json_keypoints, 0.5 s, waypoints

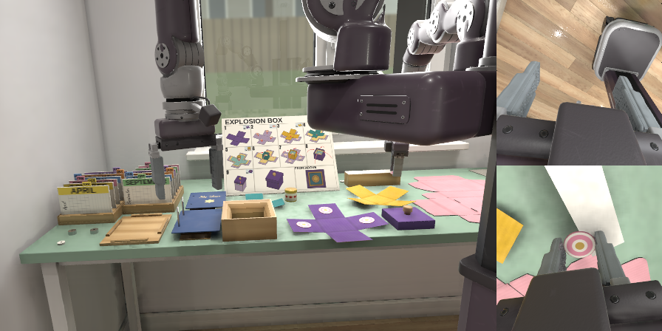R 487 -475 60, 11 -9 -99, 77 -62 15, 39. L 232 381 207, 0 0 -100, 0 -100 0, 94. Base. Camera -323 535 375, 87 -43 -23, -45 -89 -3
{"right": {"points": [473.8, -463.8, 178.8, 464.6, -456.9, 55.8, 510.0, -493.3, 64.4]}, "left": {"points": [231.7, 380.7, 326.6, 231.5, 323.8, 206.6, 231.5, 437.8, 206.7]}, "base": [0.0, 0.0, 0.000]}

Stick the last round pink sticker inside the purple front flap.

{"right": {"points": [453.5, -427.3, 217.9, 445.3, -421.5, 95.2, 487.9, -455.7, 103.1]}, "left": {"points": [232.2, 379.8, 326.8, 232.0, 322.9, 206.7, 232.1, 436.9, 206.9]}, "base": [0.5, -0.6, 0.000]}
